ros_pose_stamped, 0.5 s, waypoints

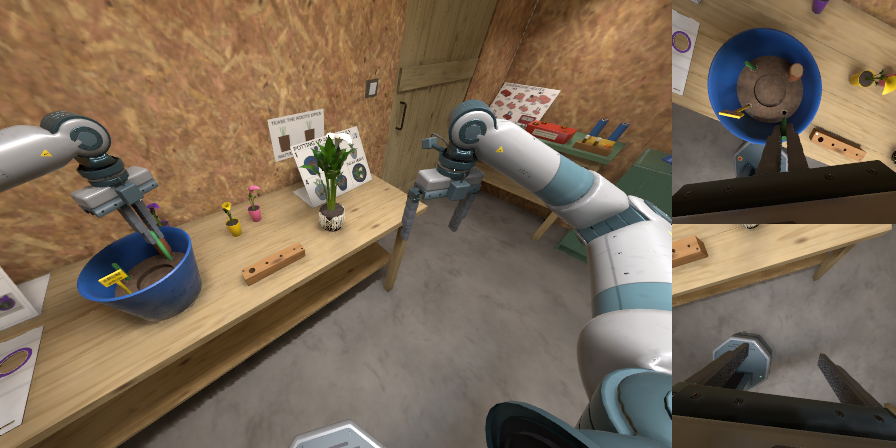R 490 -351 283, 0 0 -100, 0 -100 0, 128. L 643 342 269, 0 1 -100, 82 -57 -1, 10. Base. Camera 137 -20 676, 73 -17 -67, -23 -97 0
right_pose: {position: {x: 0.4898, y: -0.3507, z: 0.2828}, orientation: {x: -1.000, y: 0.000, z: 0.001, w: 0.000}}
right_gripper: {position: 0.1280}
left_pose: {position: {x: 0.6427, y: 0.3425, z: 0.2687}, orientation: {x: -0.886, y: -0.465, z: 0.000, w: 0.004}}
left_gripper: {position: 0.0096}
base: {forward: 0.0000, left: 0.0000, turn_left: 0.000}

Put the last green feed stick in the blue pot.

right_pose: {position: {x: 0.4901, y: -0.3505, z: 0.2827}, orientation: {x: -1.000, y: 0.000, z: 0.001, w: 0.000}}
left_pose: {position: {x: 0.6423, y: 0.3438, z: 0.1876}, orientation: {x: -0.886, y: -0.465, z: 0.000, w: 0.003}}
left_gripper: {position: 0.0000}
base: {forward: 0.0000, left: -0.0001, turn_left: 0.000}
